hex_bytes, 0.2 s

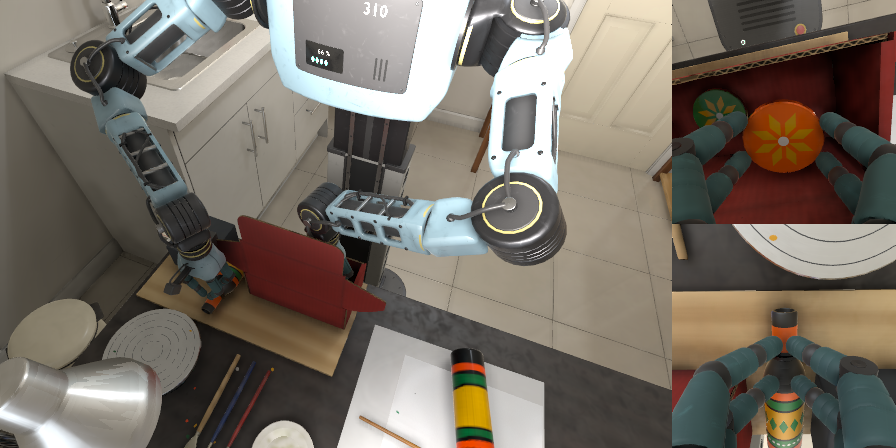R -235 705 414, 0 100 0, -93 0 36, 2, tips 19 -8 131, 19 9 131, -19 14 131, -19 -12 131. L -2 692 432, 0 100 0, 84 0 -55, 55, tips 19 35 131, 19 -36 131, -19 -36 131, -19 35 131. Base. Camera 785, 3 76 64, 100 -4 0

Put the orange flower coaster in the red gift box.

800800800800800800FFF8008197FE8007E77FF8007E67FF80082C7FF800800800800800800A1F800800800800800800800800800800800800800800800
